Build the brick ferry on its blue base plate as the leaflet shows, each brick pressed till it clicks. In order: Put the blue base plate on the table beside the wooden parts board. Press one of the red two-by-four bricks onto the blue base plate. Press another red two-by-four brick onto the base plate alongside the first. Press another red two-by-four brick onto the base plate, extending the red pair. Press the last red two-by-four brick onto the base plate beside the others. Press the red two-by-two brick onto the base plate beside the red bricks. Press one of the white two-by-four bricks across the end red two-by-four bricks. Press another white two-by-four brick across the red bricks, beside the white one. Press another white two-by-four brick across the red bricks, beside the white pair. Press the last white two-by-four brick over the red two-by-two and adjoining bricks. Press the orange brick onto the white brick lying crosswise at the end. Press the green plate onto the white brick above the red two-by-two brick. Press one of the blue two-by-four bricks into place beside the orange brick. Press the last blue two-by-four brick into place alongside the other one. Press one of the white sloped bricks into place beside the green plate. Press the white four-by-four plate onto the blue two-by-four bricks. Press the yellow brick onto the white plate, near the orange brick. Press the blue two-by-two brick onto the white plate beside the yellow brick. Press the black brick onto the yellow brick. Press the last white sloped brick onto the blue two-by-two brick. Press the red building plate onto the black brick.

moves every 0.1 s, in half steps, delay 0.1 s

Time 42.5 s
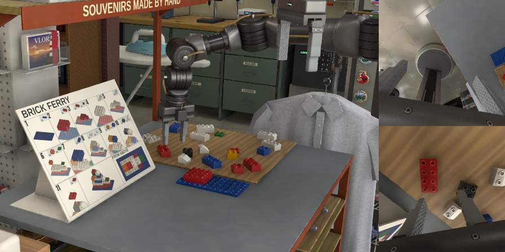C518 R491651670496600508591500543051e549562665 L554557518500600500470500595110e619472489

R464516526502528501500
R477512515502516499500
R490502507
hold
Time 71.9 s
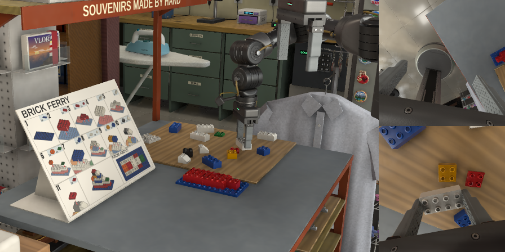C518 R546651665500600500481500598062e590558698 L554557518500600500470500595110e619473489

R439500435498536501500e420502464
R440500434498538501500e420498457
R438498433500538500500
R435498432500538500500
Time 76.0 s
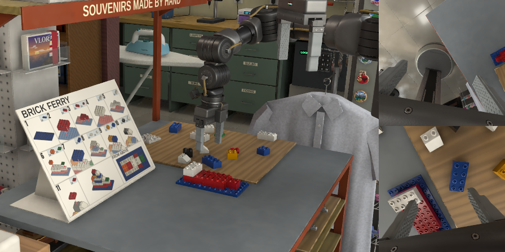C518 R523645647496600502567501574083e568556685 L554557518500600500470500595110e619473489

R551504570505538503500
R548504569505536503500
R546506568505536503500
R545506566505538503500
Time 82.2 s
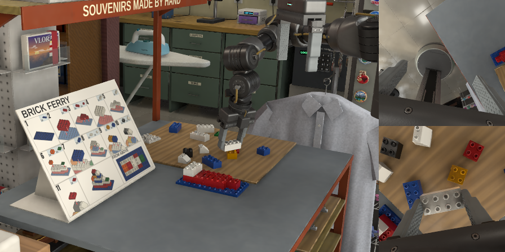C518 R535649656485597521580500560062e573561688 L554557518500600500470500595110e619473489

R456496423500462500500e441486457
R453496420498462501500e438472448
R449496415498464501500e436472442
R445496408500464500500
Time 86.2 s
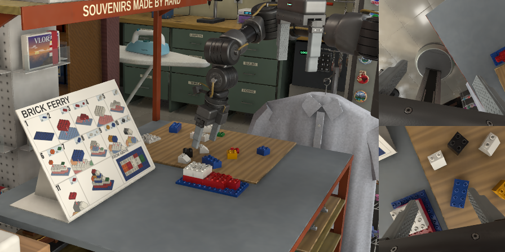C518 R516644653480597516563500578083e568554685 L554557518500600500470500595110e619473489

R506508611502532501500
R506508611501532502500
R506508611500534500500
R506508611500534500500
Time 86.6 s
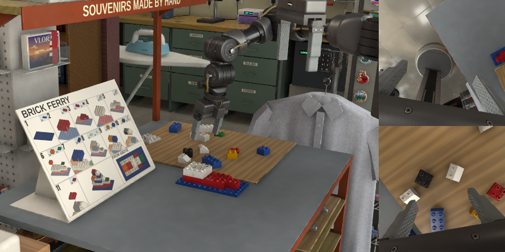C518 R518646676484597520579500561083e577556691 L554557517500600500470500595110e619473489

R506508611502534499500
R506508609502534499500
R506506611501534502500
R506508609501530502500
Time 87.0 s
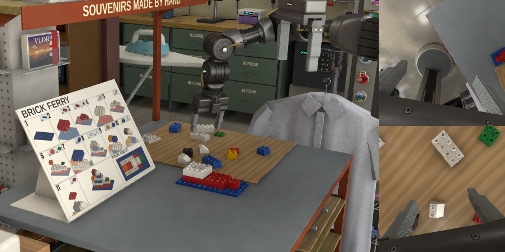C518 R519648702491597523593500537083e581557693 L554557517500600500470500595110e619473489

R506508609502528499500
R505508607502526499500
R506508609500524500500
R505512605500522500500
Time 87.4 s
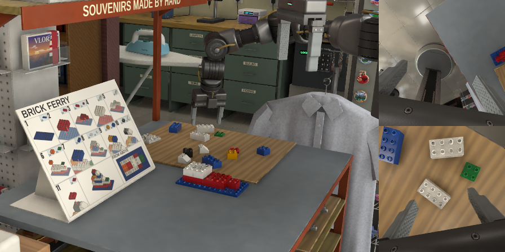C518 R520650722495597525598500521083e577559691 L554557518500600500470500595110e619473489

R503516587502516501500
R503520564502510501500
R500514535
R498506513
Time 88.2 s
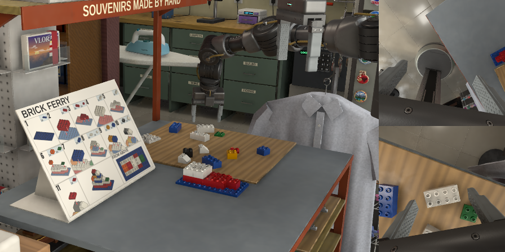C518 R521653739497597525599500511083e568565684 L554557517500600500470500595110e619473489

R496528501e488518487
R498534501
R500528500
R502520499
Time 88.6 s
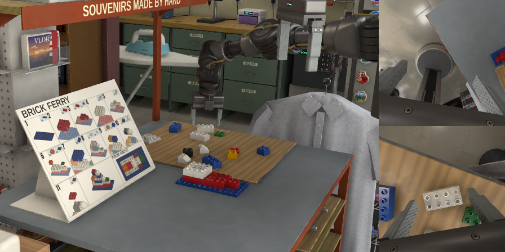C518 R521659739497597525599500511083e566569681 L554557518500600500470500595110e619473489

R500512500
R500506500
hold
R500500500
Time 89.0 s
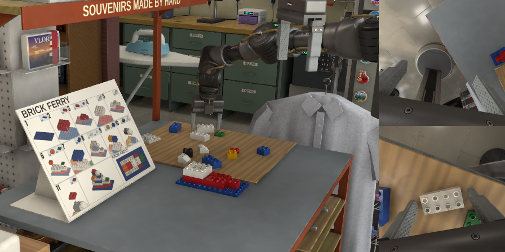C518 R521661739497597525599500511083e565571680 L554557518500600500470500595110e619473489

R500500500500498500467
hold
hold
hold
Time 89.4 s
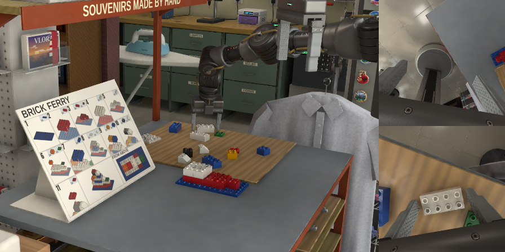C518 R521661739497597525599500512065e565571680 L554557518500600500470500595110e619473489

hold
hold
R501494498
R500474494
R501456483
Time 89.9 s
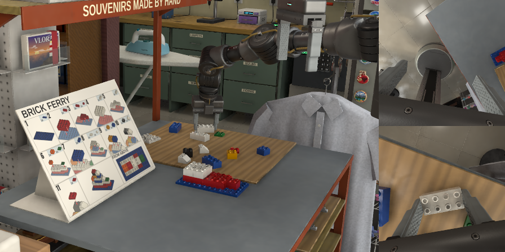C518 R521659739497597525599500512062e566569682 L554557518500600500470500595110e619473489

R502454451500496500500
R503462420500490500500
R503474399500482500500
R502486391499478498500
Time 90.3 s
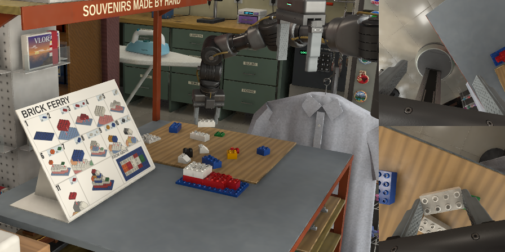C518 R521652728495597526599501516062e577559691 L554557518500600500470500595110e619473489

R501494387499476498500
R501496387498474499500
R504498388498472499500
R503498386498470501500
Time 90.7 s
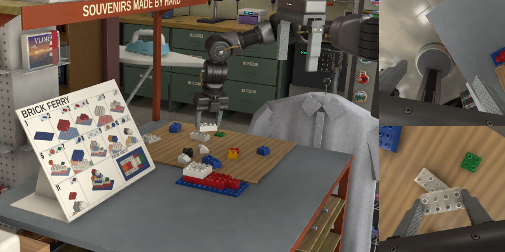C518 R521650705491597525594500534062e582558694 L554557518500600500470500595110e619473489

R503498386500468500500
R501496387499466498500
R502496389499466498500e473494485
R501496387498466499500e468492483
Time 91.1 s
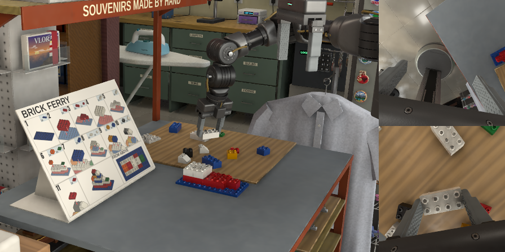C518 R521650682486596522584500554062e579558692 L554557518500600500470500595110e619472489

R501496387498466501500e461490476
R503496386500466500500e457498469
R502496389500468500500e450496465
R504498388499470498500e447502462
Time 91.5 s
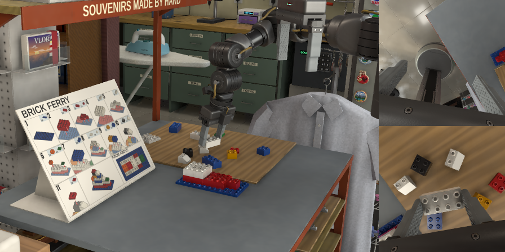C518 R522649659481596518569500573062e570556686 L554557518500600500470500595110e619473489

R502494389499472498500e440496453
R504496388499474498500
R501496387500476500500
R502498391498478501500e437492429 Le502500499
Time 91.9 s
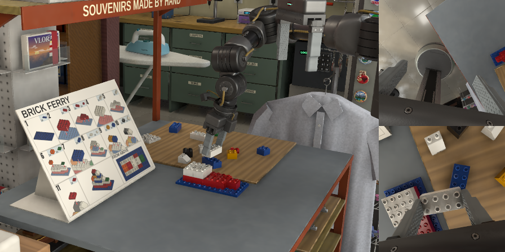C518 R522648637478597514553500585062e558556675 L554557518500600500470500595110e619473489

R503504405498484501500e444486431
R502508430500490500500e453494443
R503508461e473500464
hold
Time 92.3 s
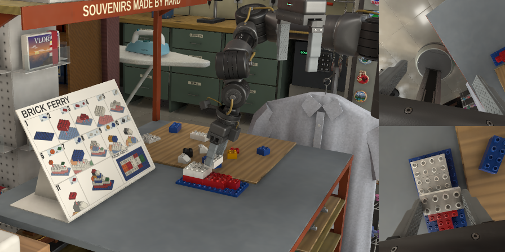C518 R522649619477597512544500590062e548555663 L554557517500600500470500595110e619473489

hold
hold
hold
R498510499
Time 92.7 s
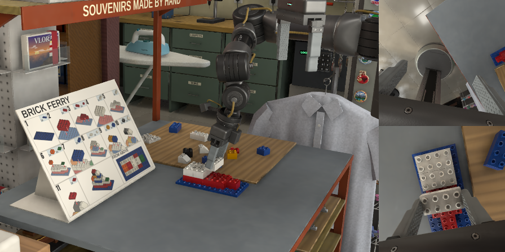C518 R523649619477597512544500590062e548555663 L554557518500600500470500595110e619473489

R498522499500498500500
R498526501
R497520503
R498516501
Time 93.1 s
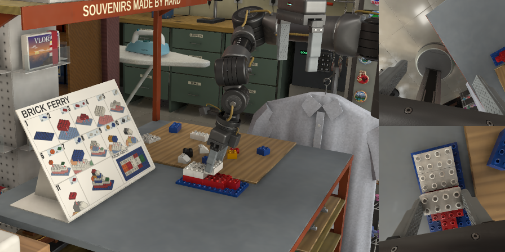C518 R522653619477597511543500590062e548557663 L554557517500600500470500595110e619473489

R500514500
R502514499
R500516500
R500518500
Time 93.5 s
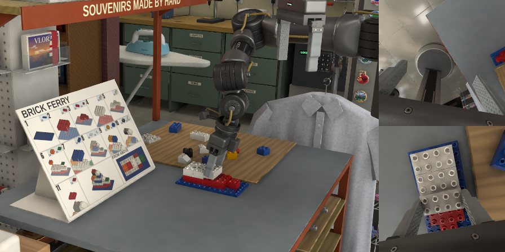C518 R522656619477597511543500590062e548559663 L554557517500600500470500595110e619472489

R498522501
R498524501
hold
hold
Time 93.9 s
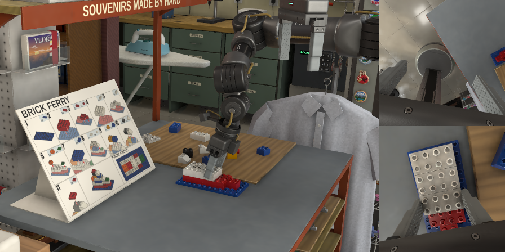C518 R522657619476596512543500590062e548559662 L555557517500600500470500595110e619472489

R498522501
R498526501
hold
hold
hold
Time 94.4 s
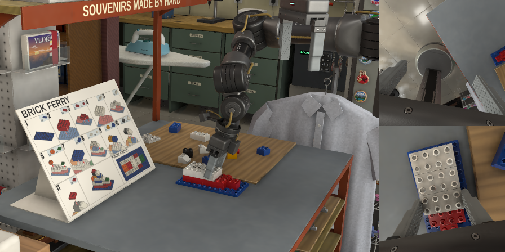C518 R522657619476596512543500590062e548560662 L555557517500600500470500595110e619473489

R498530501
R498534501
hold
R498534501
hold
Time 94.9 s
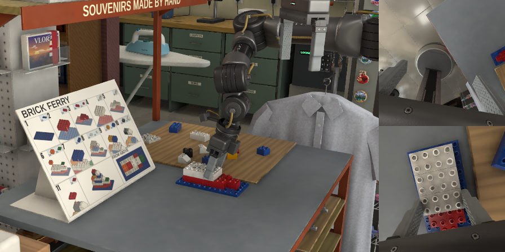C518 R522657619475596512544500590062e548560662 L556556517500600500470500595110e619473489

hold
R500516500
R500502500499500496513
R500498500
hold
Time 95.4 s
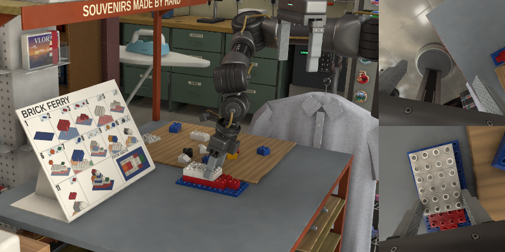C518 R522657619476596512543500590067e548560662 L554557518500600500470500595110e619473489

R504498499
R504494499
R501470504
R498448513
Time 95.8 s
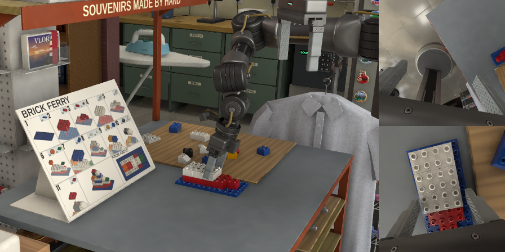C518 R522655619477597512543500590075e548558663 L555557517500600500470500595110e619473489

R496442537498502499500
R495454566497502497500e545470559
R494474592498504494500
R493494609498504492476
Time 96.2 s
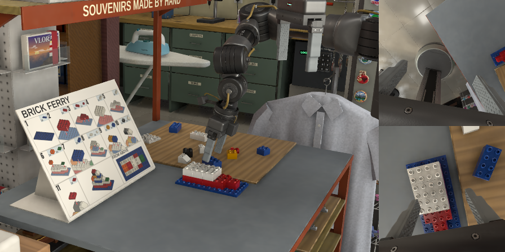C518 R521645631479597510545500589075e557553674 L554557517500600500470500595110e619473489

R491506614496506493500
R491510616496506493500
R492510613495506491500
R494508612495506491500
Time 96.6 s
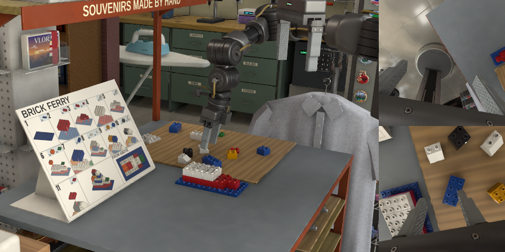C518 R519647654485599508548500588051e570555686 L554557518500600500470500595110e619473489

R492508613495508491500
R492508613495508491500
R492508613495508491500
R492508613495506491500e505496503
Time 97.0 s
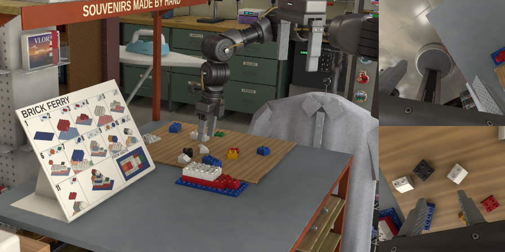C518 R518648677492600504553501585051e577556691 L554557518500600500470500595110e619473489

R492508611496506493500
R489506610496506495500
R492510613498506492500
R491512609498504492500
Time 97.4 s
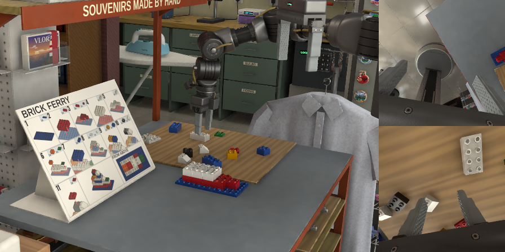C518 R516650701498600501556501583051e573557688 L555557518500600500470500595110e619472489

R492518592499504496500
R492520571
R496514541
R498504515502500499500
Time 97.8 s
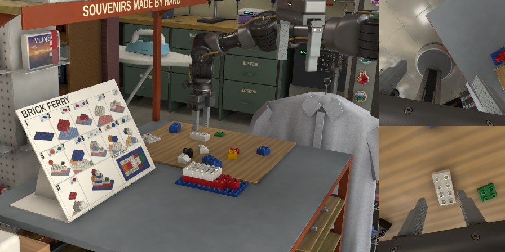C518 R515653716500600500558501582051e563563680 L554557518500600500470500595110e619472489

R501500502
hold
hold
R499514498
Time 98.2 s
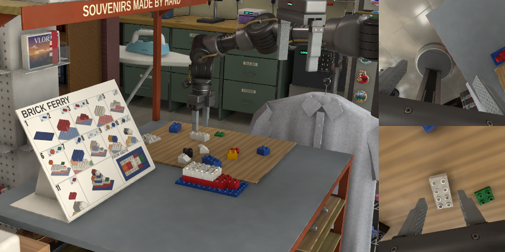C518 R515654716500600500558500582051e562563679 L554557518500600500470500595110e619472489

R500528500
R502534499
R502530499
R500522500
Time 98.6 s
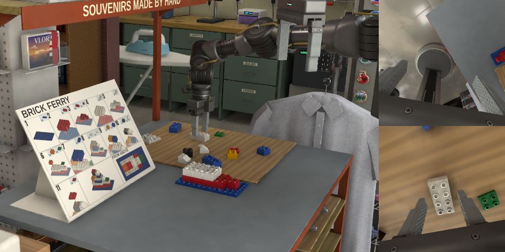C518 R515659716500600500558500582051e561567678 L554557518500600500470500595110e619472489

R499514498
R500506500
R500502500
hold
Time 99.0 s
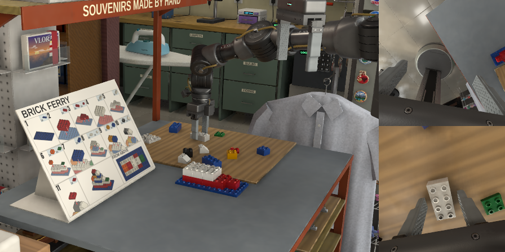C518 R515661716500600500558500582051e561569677 L554557518500600500470500595110e619472489

R500500500500500500467
hold
hold
hold
hold
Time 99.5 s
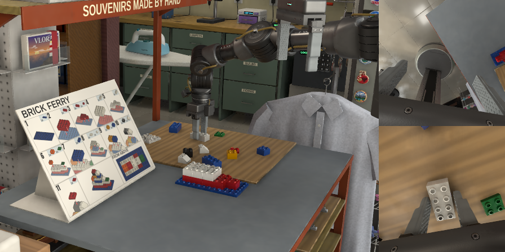C518 R515662716500600500558500582031e561569677 L554557518500600500470500595110e619472489

hold
R501494498
R502472491
R504452480
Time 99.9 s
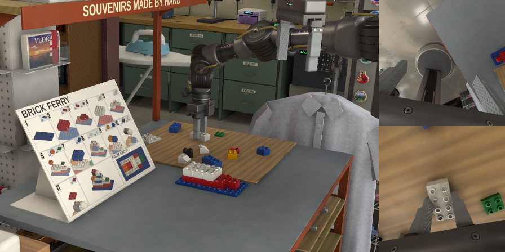C518 R515658715500600500558500582030e562567678 L554557518500600500470500595110e619472489

R511452447
R518464413498498501500
R520476394498496501500
R522486385499494498500
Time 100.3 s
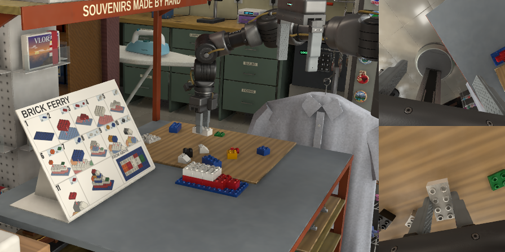C518 R518652700499600500557500582030e573558688 L555557518500600500470500595110e619472489

R521492383499494498500e521486514
R520496381499494498500
R523496382498494499500
R523496382498494499500
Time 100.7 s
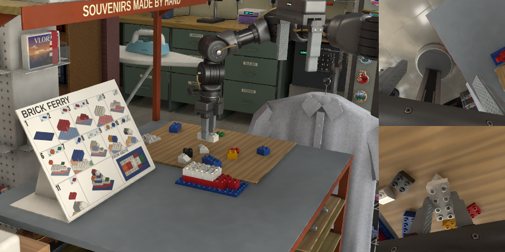C518 R523650674500600500553500585030e576556690 L554557517500600500470500595110e619472489

R523494382498494499500
R521494383500494500500
R523496382500492500500e461494474
R523496382499492498500e452490466
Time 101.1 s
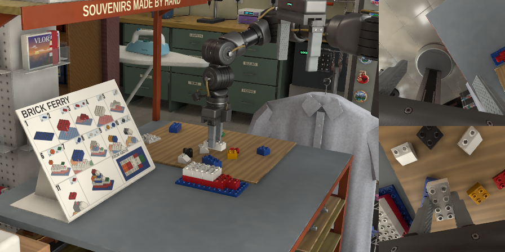C518 R526649653499600501549500587030e570556686 L554557518500600500470500595110e619472489

R521494383499494498500
R522494385499494498500
R522494385
R520498387498496501500
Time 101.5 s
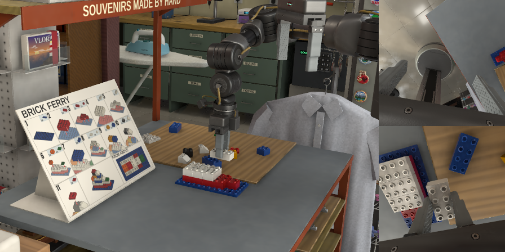C518 R531648629500600501546499589030e559555676 L554557518500600500470500595110e619473489

R518504401498496501500
R514510423
R508508458e473502466
R504502484e487496485
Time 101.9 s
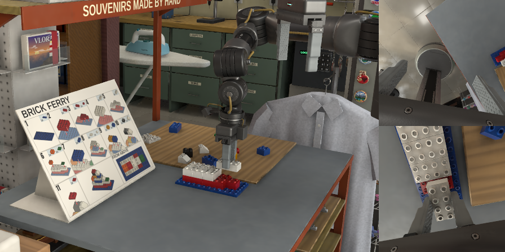C518 R533650613500600500544500590030e550556666 L554557517500600500470500595110e619473489

hold
hold
hold
R498512501
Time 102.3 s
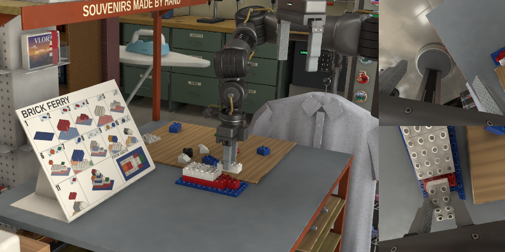C518 R534649613500600500544500590030e550556666 L554557518500600500470500595110e619472489

R498524499
R496528501
R496522501
R498516501
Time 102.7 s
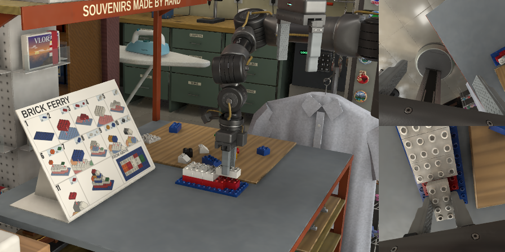C518 R533655613500600500544500590030e549558665 L554557518500600500470500595110e619472489

R500514500
R500514500
R500518500
R500522500
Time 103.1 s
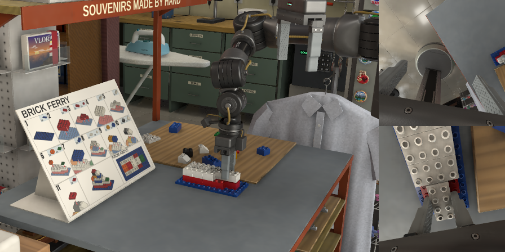C518 R533657613500600500544500590030e549560665 L555557517500600500470500595110e619472489

R500528500
R500526500
hold
hold
R500512500
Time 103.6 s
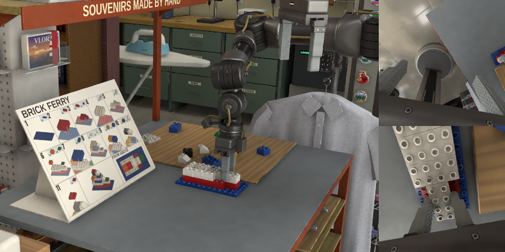C518 R533657613499600500544500590030e549560664 L555557517500600500470500595110e619472489

R500502500499498498513
R500498500
hold
hold
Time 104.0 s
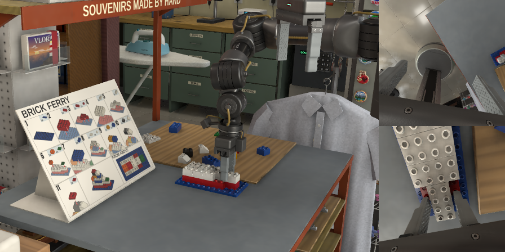C518 R532657613500600500543500590043e549560665 L554557518500600500470500595110e619473489

R502494499
R501470502
R494444506500500500521
R477432522503498503500
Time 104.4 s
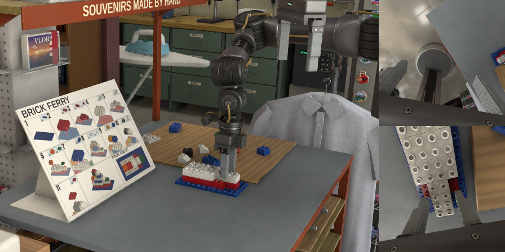C518 R532652614500600500543500590057e550557666 L554557517500600500470500595110e619472489

R460438539505496509500e517460522
R441454560506492513500
R428474572507490517500
R418488581508488520500
